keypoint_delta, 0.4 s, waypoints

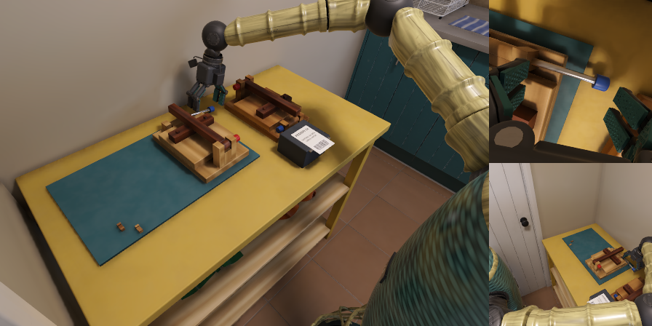R -107 603 875, -16 97 -16, 68 23 70, 104. Base. Camera 670, 3 71 70, 100 -4 0

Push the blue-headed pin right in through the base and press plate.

R504522506492489491492502487 B500500500
